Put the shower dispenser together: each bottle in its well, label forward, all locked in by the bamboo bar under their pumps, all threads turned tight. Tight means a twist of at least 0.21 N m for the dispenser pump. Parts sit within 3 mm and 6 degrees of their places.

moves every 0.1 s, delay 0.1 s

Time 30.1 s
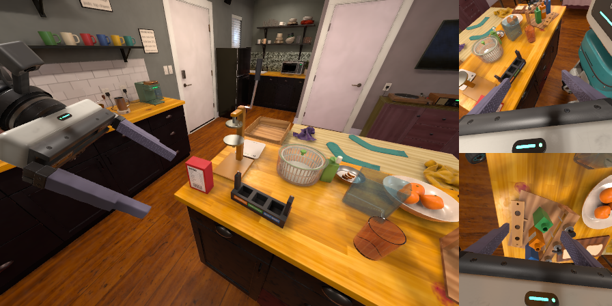C534 R662587280523597498555488583128e637537209 L468551301575566503501503400128e373552260 E500535

hold
R500500500
hold
hold
E496501
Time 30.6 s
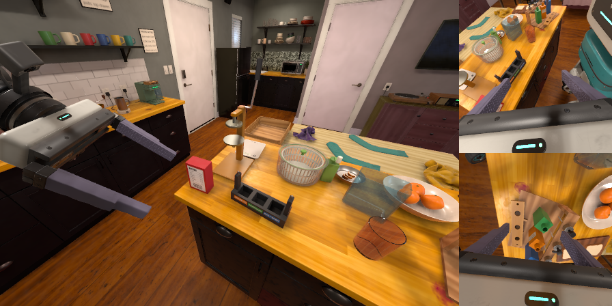C534 R662587280523597498555488583128e637537209 L468551301575566502501503400128e373552260 E500535

E477503
E446507
E413511
E389514
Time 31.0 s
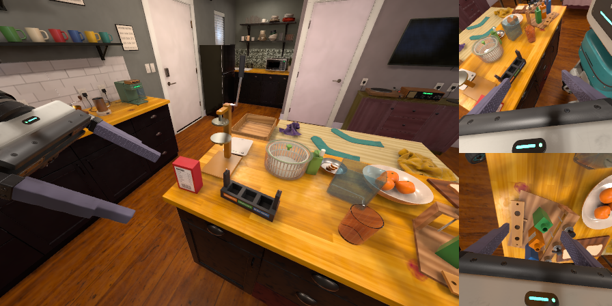C536 R650587309523597503538488592128e638537234 L455550295573566516519503402128e369551236 E490536

E380515
E389514
E415511
E450506
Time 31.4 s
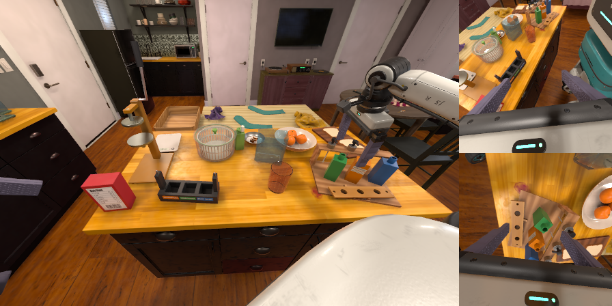C539 R595585370519597513492488599128e619535297 L429549267558566548562503422128e380550175 E462540

hold
hold
hold
hold
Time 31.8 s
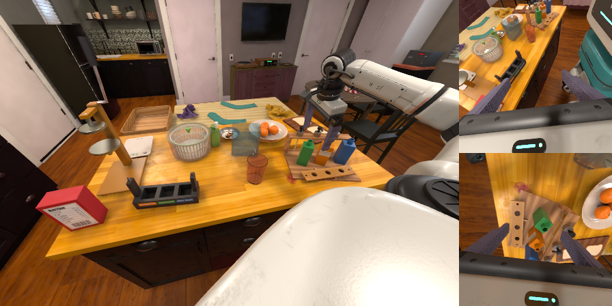C539 R584585377518597514484488598128e613535307 L426549261554566553568503427128e385550166 E458540

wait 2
R502499503499501500460
R503498507498503499460
R506499515496504499460
R509501521495505499500
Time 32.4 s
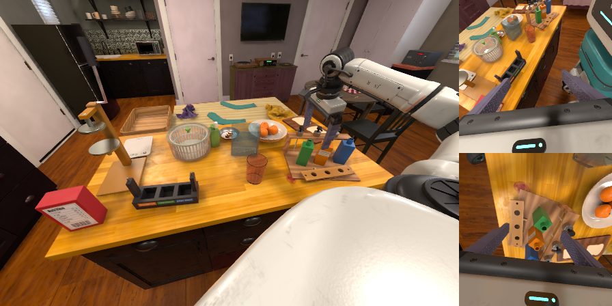C539 R585585379519597512487491599128e610535311 L426549261554566553568503427128e384550166 E458540

R509508520495506498500
R507516514495507497460
R504517507496505498460
R502513504498502499474
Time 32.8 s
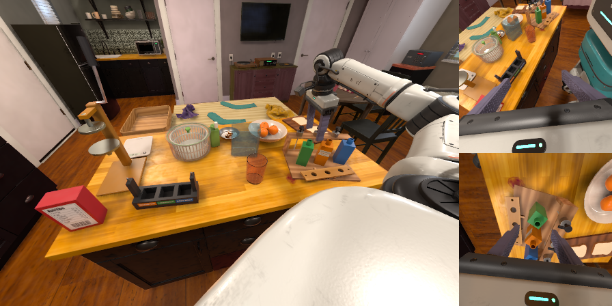C539 R588589386522598501496500600060e604536319 L426549261554566553568503427128e385550166 E458540

R501507501
R500503500501500500500
hold
hold
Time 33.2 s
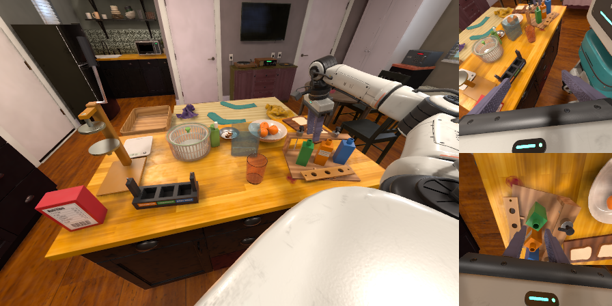C539 R588592387522597500497500600045e604536319 L426549261554566553568503427128e385550166 E458540

R500504500
R499509500
R499515500
R499517500
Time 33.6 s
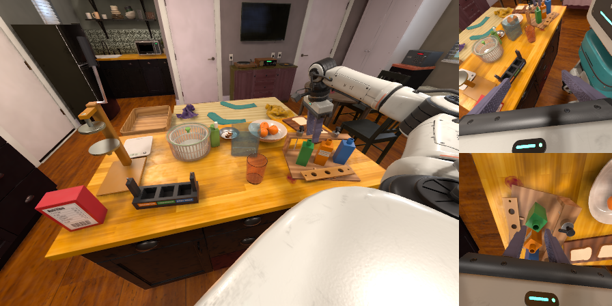C539 R588595387522597501497500600045e604537319 L426549261554566553568503427128e385550166 E458540

R500515500
R500511500
R500506499
hold
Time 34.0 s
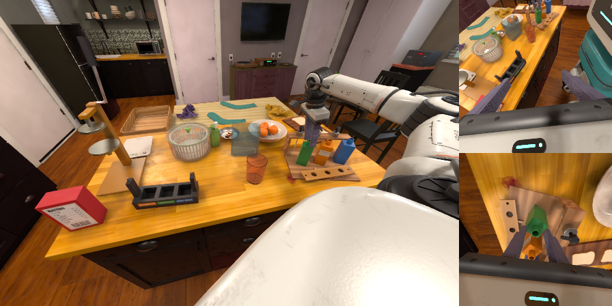C539 R588600387522597501497500600045e604537318 L426549261554566553568503427128e385550166 E458540

hold
hold
R500500500500500500470
hold
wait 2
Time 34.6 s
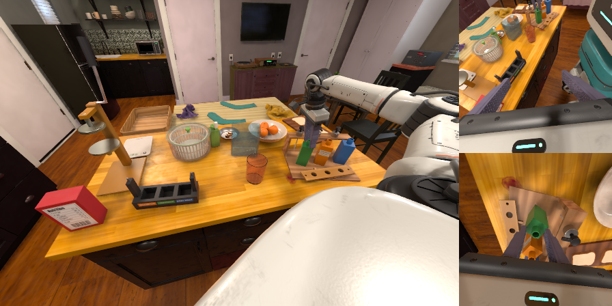C539 R588601387522597501497500600026e605537318 L426549261554566553568503427128e385550166 E458540

hold
hold
R499496501500501500500
R497488501500502500493
R490479502500505500500
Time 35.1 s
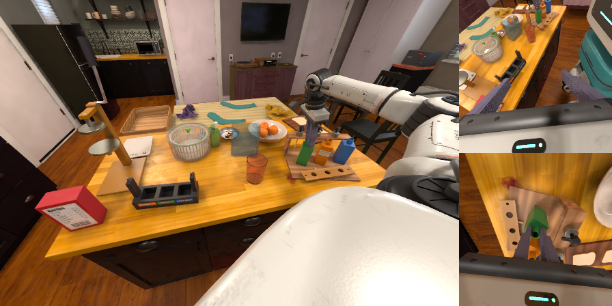C539 R588599387522597500498500600021e604537319 L426549261554566553568503427128e384550166 E458540

R481470503500511500504
R474468504500516500500
R470472504500518499500
R470479504500517499500
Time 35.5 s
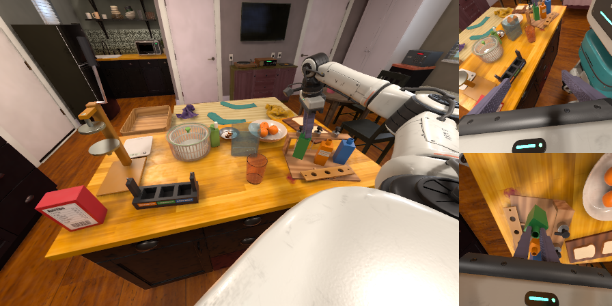C539 R579587388522598496516500599021e596537326 L426549261554566553568503427128e385550166 E458540

R473484504500515500500e478491516 Le500501500
R475486504500514500500e481482512 Le500501499
R473484503501516500500e480480512
R470484502501518500500e479480510
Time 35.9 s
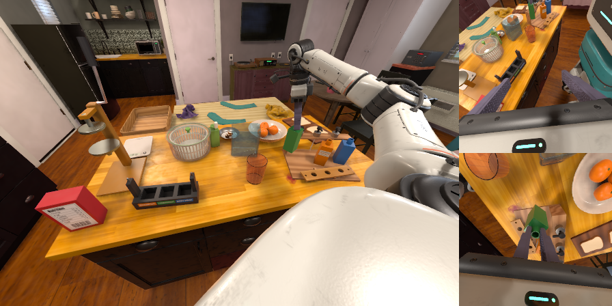C539 R567580390521597491538500592021e586532332 L426549261554566553568503427128e384550166 E458540

R468484501500518500500e477479509
R467484499500518500500e477481508
R465486496500518500500e478483507
R465487494500518500500e480484504
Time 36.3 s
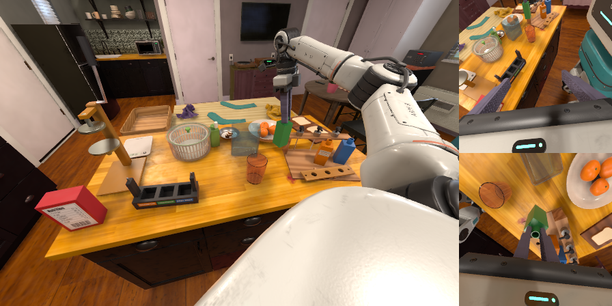C539 R553573390518597486562500578021e576523336 L426549261554566553568503427128e385550166 E458540

R464487492500518501500e481486504
R464487490500518501500e483488503
R463488488500518500500e484489502
R462489486500519500500e485491502
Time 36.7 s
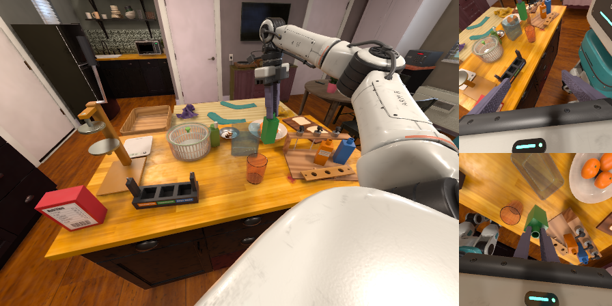C539 R537567386513597482581500558021e568518337 L426549261554566553568503427128e384550166 E458540

R461489484500519500500e486490501
R461490483500518500500e487490500
R461490481500518500500e489491499
R460491479500519501500e489493501
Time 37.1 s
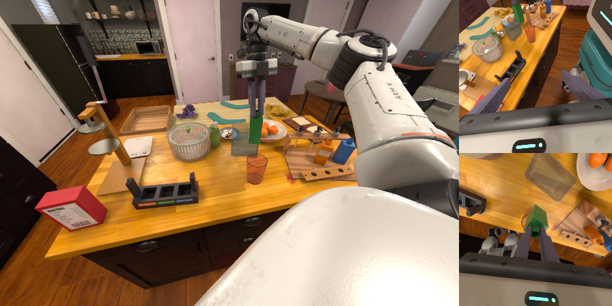C539 R520563378508597479594500534021e563514338 L426549261554566553568503427128e385550166 E458540

R460491478500519501500e490493500
R460492478500519500500e488493500
R460494478500519500500e487493500
R460495478499518501500e486493500
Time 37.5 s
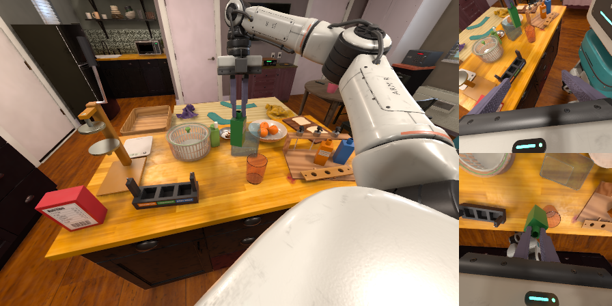C539 R503560369502598478600500506021e558511337 L426549261554566553568503427128e384550166 E458540

R460496479499518501500
R460497479500519500500
R460499479500519500500
R460501479500518500500
